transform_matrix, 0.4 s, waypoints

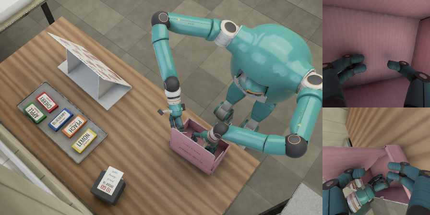R 566 -118 132, 44 57 -69, -31 -62 -72, 44, tips 0 -31 130, 12 31 131, -12 30 131. L 509 -20 10, 15 -26 -95, 2 -96 27, 44, tips 0 32 130, 12 -32 131, -12 -28 129. Base. Camera 1028 188 1479, -34 -30 -89, -65 76 -1
right matrix: 0.840 -0.312 0.444 0.566 -0.534 -0.624 0.571 -0.118 0.099 -0.717 -0.690 0.132; gripper: 0.044; thumb: 0.000 -0.031 0.130; index: 0.012 0.031 0.131; middle: -0.012 0.030 0.131
left matrix: 0.988 0.024 0.153 0.509 0.064 -0.963 -0.260 -0.020 0.141 0.267 -0.953 0.010; gripper: 0.044; thumb: 0.000 0.032 0.130; index: 0.012 -0.032 0.131; middle: -0.012 -0.028 0.129
base: 0.000 0.000 0.000

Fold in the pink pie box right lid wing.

right matrix: 0.710 -0.391 0.586 0.611 -0.700 -0.484 0.525 -0.084 0.079 -0.783 -0.617 0.128; gripper: 0.046; thumb: 0.000 -0.032 0.130; middle: -0.012 0.031 0.131
left matrix: 0.988 0.029 0.154 0.508 0.071 -0.957 -0.280 -0.020 0.139 0.287 -0.948 -0.006; gripper: 0.053; thumb: 0.000 0.032 0.129; index: 0.012 -0.030 0.131; middle: -0.012 -0.044 0.138
base: 0.001 0.000 0.000
